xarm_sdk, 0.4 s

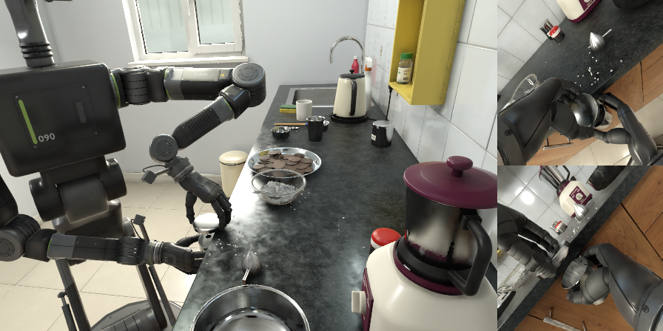R 331 253 854, 3 100 -9, 100 -3 0, 68, tips 15 6 124, 21 88 126, 4 89 125, -13 89 122, -28 89 109. L 328 244 926, 0 0 -100, -80 -61 0, 72, tips 15 -2 124, 22 -89 125, 4 -89 125, -13 -82 121, -28 -84 109. Camera 980 -40 1410, -76 50 -42, 57 82 -6
right.set_servo_cartesian([330.7, 252.6, 853.7, 178.5, -84.9, 89.6])
right.set_gripper_position(601)
right.move_thumb(15.0, 5.7, 124.3)
right.move_index(20.6, 88.0, 125.5)
right.move_middle(3.9, 89.1, 125.4)
right.move_ring(-12.6, 89.5, 121.7)
right.move_little(-27.9, 89.4, 109.1)
left.set_servo_cartesian([328.1, 244.5, 926.5, -179.9, -0.1, -52.7])
left.set_gripper_position(634)
left.move_thumb(14.6, -2.2, 124.4)
left.move_index(21.7, -88.6, 125.4)
left.move_middle(4.2, -89.1, 125.4)
left.move_ring(-12.7, -81.9, 121.5)
left.move_little(-27.9, -83.7, 108.9)

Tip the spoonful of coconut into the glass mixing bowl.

right.set_servo_cartesian([330.6, 252.9, 854.0, 178.7, -84.9, 89.3])
right.set_gripper_position(469)
right.move_thumb(15.3, 26.8, 122.5)
right.move_index(20.3, 76.0, 125.5)
right.move_middle(4.3, 83.0, 124.2)
right.move_ring(-12.5, 86.2, 121.7)
right.move_little(-27.9, 89.6, 109.5)
left.set_servo_cartesian([328.9, 246.3, 933.4, -180.0, -0.1, -52.6])
left.set_gripper_position(505)
left.move_thumb(16.1, -33.5, 122.2)
left.move_index(20.7, -70.7, 124.3)
left.move_middle(3.8, -80.3, 124.7)
left.move_ring(-12.6, -78.5, 120.8)
